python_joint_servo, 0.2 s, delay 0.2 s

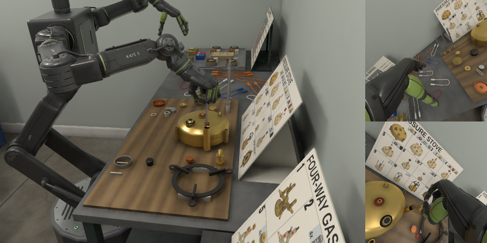R joints 85 70 -81 98 61 -64 45, 555 -403 185, 6 -1 -100, 98 -20 7, 0, tips 18 36 106, 20 52 108, 7 45 63, -10 43 56, -22 42 51. L joints 101 48 -74 121 77 -89 61, 442 137 302, 0 0 -100, -98 20 0, 96, tips 15 12 123, 21 -106 124, 4 -106 125, -13 -107 122, -28 -104 102. Torso joints 379. Base. Camera 492 -1297 601, -2 89 -46, 100 -1 -5
right.servo_j([1.484, 1.220, -1.406, 1.705, 1.072, -1.118, 0.779])
right.gripper.move(0.000)
right.move_thumb(0.018, 0.036, 0.106)
right.move_index(0.020, 0.052, 0.108)
right.move_middle(0.007, 0.045, 0.063)
right.move_ring(-0.010, 0.043, 0.056)
right.move_little(-0.022, 0.042, 0.051)
left.servo_j([1.771, 0.837, -1.288, 2.117, 1.337, -1.561, 1.067])
left.gripper.move(0.096)
left.move_thumb(0.015, 0.012, 0.123)
left.move_index(0.021, -0.106, 0.124)
left.move_middle(0.004, -0.106, 0.125)
left.move_ring(-0.013, -0.107, 0.122)
left.move_little(-0.028, -0.104, 0.102)
torso.move(0.379)
base.move(0.000, 0.000, 0.000)

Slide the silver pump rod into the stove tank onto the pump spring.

right.servo_j([1.484, 1.217, -1.406, 1.707, 1.068, -1.119, 0.784])
right.move_thumb(0.018, 0.040, 0.104)
right.move_index(0.020, 0.048, 0.106)
right.move_little(-0.021, 0.042, 0.051)
